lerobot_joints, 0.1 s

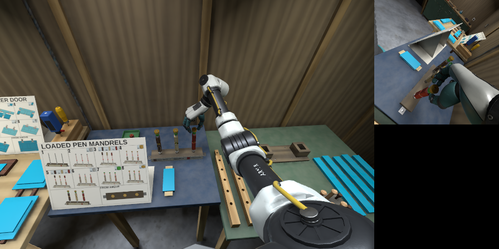R joints 49 31 55 59 -103 -80, 540 -405 1004, 0 0 -100, 31 95 0, 28, tips 15 25 125, 24 68 125, 6 68 126, -10 40 66, -21 40 59. Torso joints 447. Base. Head -33 41. Camera 63 -52 1557, 63 -41 -66, -55 -84 0
{"j1.pos": 49.0, "j2.pos": 31.2, "j3.pos": 55.0, "j4.pos": 58.9, "j5.pos": -103.4, "j6.pos": -79.5, "grip.pos": 29, "thumb_x.pos": 15.1, "thumb_y.pos": 25.4, "thumb_z.pos": 124.6, "index_x.pos": 24.3, "index_y.pos": 68.1, "index_z.pos": 125.4, "middle_x.pos": 6.0, "middle_y.pos": 67.9, "middle_z.pos": 125.6, "ring_x.pos": -10.1, "ring_y.pos": 40.1, "ring_z.pos": 65.8, "little_x.pos": -21.3, "little_y.pos": 39.5, "little_z.pos": 59.0, "t1.pos": 446.6, "forward.pos": 0.0, "left.pos": 0.0, "turn_left.pos": 0.0, "pan.pos": -33.3, "tilt.pos": 41.4}

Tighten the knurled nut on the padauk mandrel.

{"j1.pos": 51.8, "j2.pos": 30.3, "j3.pos": 50.6, "j4.pos": 57.3, "j5.pos": -105.4, "j6.pos": -84.8, "grip.pos": 29, "thumb_x.pos": 15.2, "thumb_y.pos": 25.3, "thumb_z.pos": 124.6, "index_x.pos": 24.3, "index_y.pos": 67.5, "index_z.pos": 125.4, "middle_x.pos": 6.0, "middle_y.pos": 67.2, "middle_z.pos": 125.6, "ring_x.pos": -10.2, "ring_y.pos": 40.0, "ring_z.pos": 65.8, "little_x.pos": -21.3, "little_y.pos": 39.6, "little_z.pos": 58.4, "t1.pos": 446.6, "forward.pos": 0.0, "left.pos": 0.0, "turn_left.pos": 0.0, "pan.pos": -33.4, "tilt.pos": 41.4}
